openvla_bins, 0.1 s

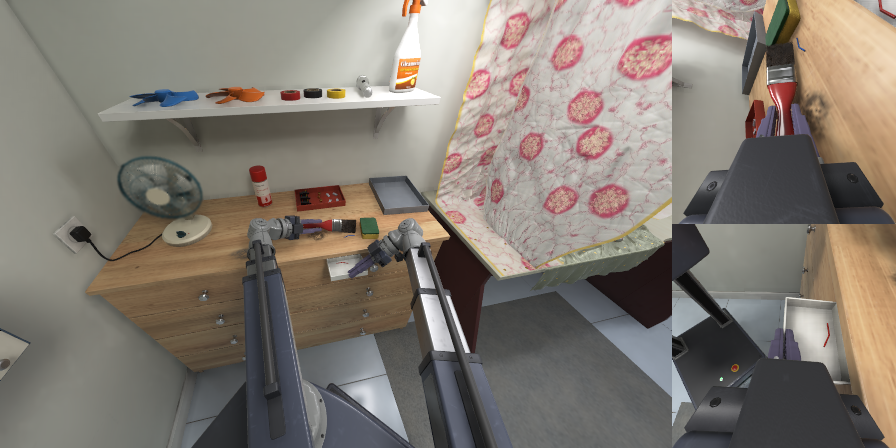R 55 167 760, -75 62 24, -20 -55 81, 2. L -68 5 867, 73 -6 68, -5 99 14, 22. Camera 1450, 0 -76 -65

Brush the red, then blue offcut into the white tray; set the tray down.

128 128 128 128 128 128 0 128 132 123 128 130 130 3
